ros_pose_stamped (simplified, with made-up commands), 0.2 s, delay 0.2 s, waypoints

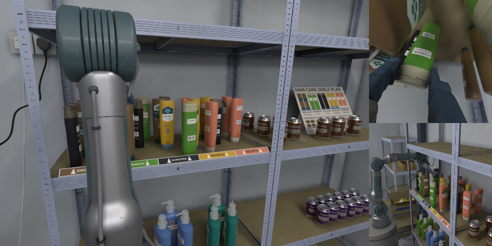R 587 2 1219, 64 -13 -75, 19 98 0, 63. Base. Camera -301 -26 1333, 93 -29 -22, -29 -96 1
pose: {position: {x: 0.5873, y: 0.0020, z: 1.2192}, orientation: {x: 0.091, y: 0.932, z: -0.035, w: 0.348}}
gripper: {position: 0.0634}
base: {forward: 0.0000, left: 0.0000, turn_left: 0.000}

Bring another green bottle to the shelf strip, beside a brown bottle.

pose: {position: {x: 0.5583, y: -0.0897, z: 1.2196}, orientation: {x: 0.119, y: 0.929, z: -0.050, w: 0.347}}
gripper: {position: 0.0537}
base: {forward: 0.0000, left: 0.0007, turn_left: 0.000}
